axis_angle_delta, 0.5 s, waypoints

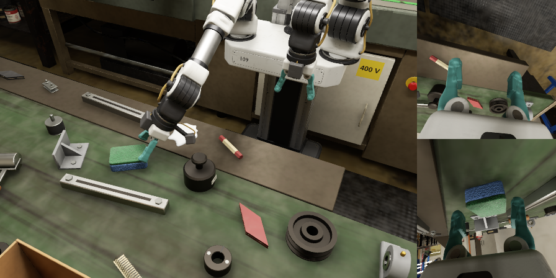R 650 -186 49, 34 -47 -81, 81 59 0, 72. L 384 120 159, 0 0 -100, 0 100 0, 72. Camera 1138 263 630, -67 -35 -65, -46 89 0

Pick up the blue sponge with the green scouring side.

right position: 1.0 -1.4 -2.3; rotation: 0.32 -0.75 0.59 0.3
left position: 0.0 0.0 0.0
